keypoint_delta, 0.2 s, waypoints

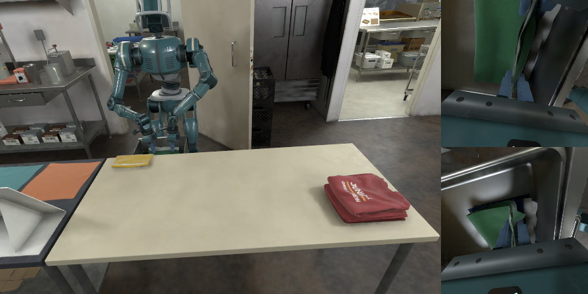R -453 817 1294, 14 99 -1, -3 2 100, 13. L -336 812 1296, -13 99 0, -2 0 100, 13. Base. Camera 1524, -3 53 85, 100 5 0

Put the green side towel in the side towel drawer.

R499495504501500495501500509 L500495506501500508501500492 B500500500
